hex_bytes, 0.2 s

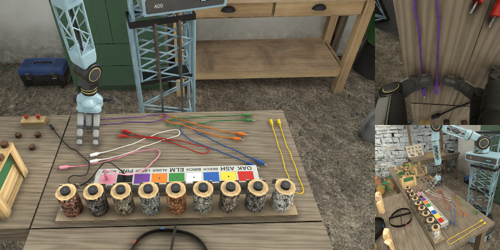R -417 945 1010, -14 99 -1, 6 0 -100, 17, tips 0 -21 158, 30 122 159, 0 19 160, -30 125 157. Camera 1751, -1 69 73, 100 1 0

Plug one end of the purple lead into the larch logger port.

73B7F3827800800800E2E8008008008007FF80D800800800800800800
